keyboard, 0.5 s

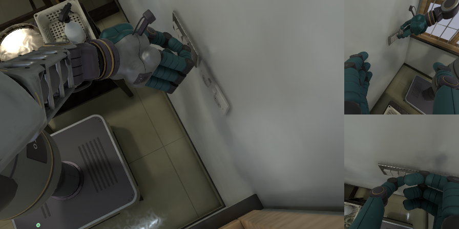R -19 768 409, 59 66 46, 61 0 -79, 0, tips 0 0 232, 37 18 173, 0 18 174, -37 18 173. L -347 648 618, 70 48 -52, -55 -10 -83, 202, tips 0 120 232, 37 -117 234, 0 -117 234, -37 -117 234. Camera 1945, -3 96 27, 100 3 0

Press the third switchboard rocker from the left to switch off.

R> a63 r64 s29 k2 e6 j3 L> a1
